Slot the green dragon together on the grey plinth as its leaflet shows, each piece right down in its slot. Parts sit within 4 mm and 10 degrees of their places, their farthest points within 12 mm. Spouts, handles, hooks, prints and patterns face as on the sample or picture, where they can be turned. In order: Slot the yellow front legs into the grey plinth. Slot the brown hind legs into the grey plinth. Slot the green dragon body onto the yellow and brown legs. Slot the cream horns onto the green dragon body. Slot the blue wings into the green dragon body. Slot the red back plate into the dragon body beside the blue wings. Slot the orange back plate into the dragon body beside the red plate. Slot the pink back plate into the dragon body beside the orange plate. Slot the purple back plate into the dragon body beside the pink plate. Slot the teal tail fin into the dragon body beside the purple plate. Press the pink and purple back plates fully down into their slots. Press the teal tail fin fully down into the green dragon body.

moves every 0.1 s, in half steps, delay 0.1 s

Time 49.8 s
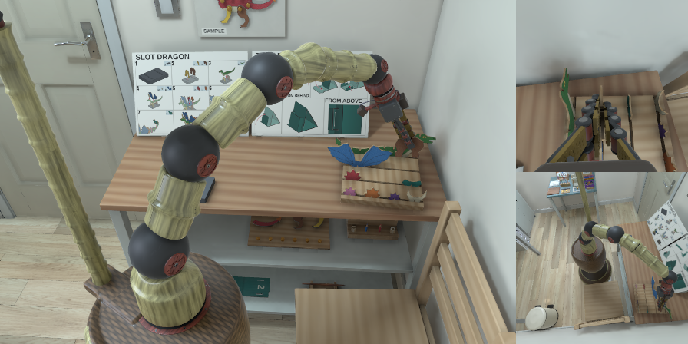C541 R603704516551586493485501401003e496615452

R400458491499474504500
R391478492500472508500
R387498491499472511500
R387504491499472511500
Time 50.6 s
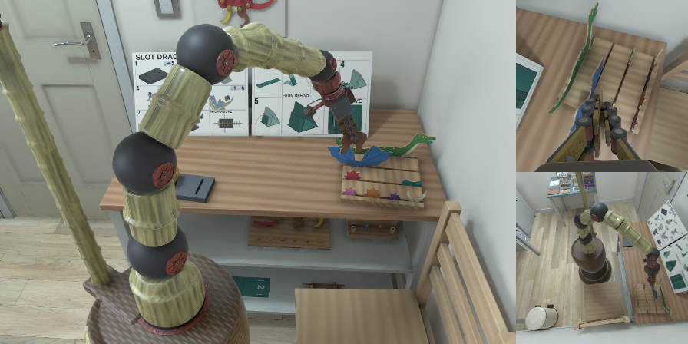C541 R558697512541590511526500404003e469591433

R387506489496470509500
R387506491496470509500
R388506488498470507500
R388506488499472504500
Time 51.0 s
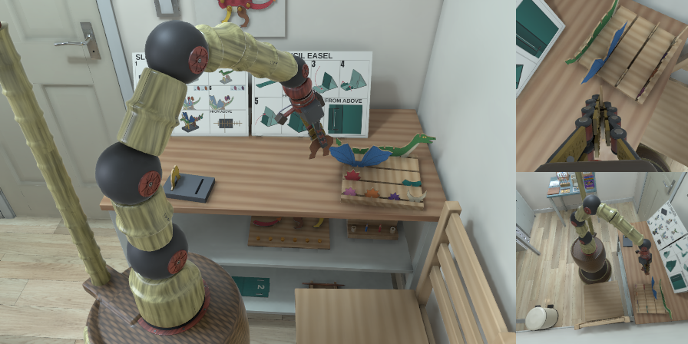C541 R534699510533593517547500412003e458586424

R387506489501470502500
R387506491500470500500
R389506490502470499500
R389506490504470499500
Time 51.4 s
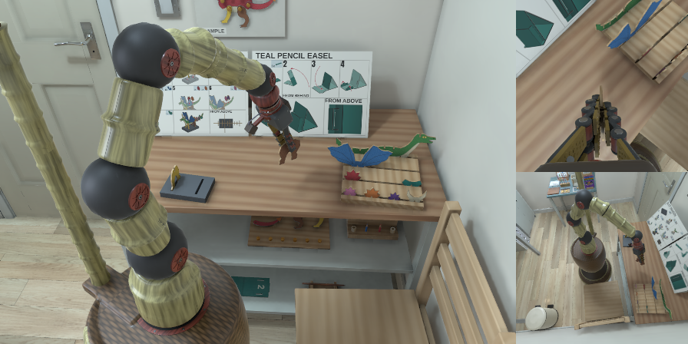C541 R510701508530592524564499424003e447583414

R388506488505470496500
R388506488507470496500
R389506490507470496500
R387506491510468497500
